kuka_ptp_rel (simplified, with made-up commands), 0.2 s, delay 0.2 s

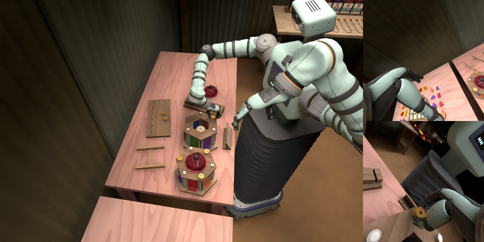R joints 67 44 -78 96 145 -102 -72, 335 -111 1030, 0 1 -100, -96 27 0, 20, tips 13 23 104, 20 55 105, 6 55 105. L joints 119 86 -68 86 141 -123 72, 421 343 1529, 0 0 -100, -100 0 0, 81, tips 13 10 103, 18 -89 104, 3 -90 105. Torso joints 409. Base. Camera 685 683 1987, -13 -64 -76, -97 24 -3

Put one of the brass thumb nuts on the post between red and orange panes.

R: PTP_REL {A1 -0.08, A2 -0.01, A3 -0.01, A4 -0.07, A5 -0.07, A6 0.00, A7 -0.09}
R: GRIP(5.1)
